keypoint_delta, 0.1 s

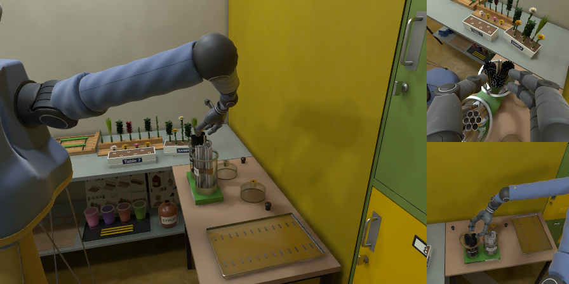R -56 548 1409, -44 75 50, 74 -1 67, 41, tips 0 -33 177, 15 31 178, -15 31 178. Base. Camera 1603, -1 39 92, 100 2 0

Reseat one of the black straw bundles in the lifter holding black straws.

R497488501512509499500501498t500501500i500500500m500499500 B500500500
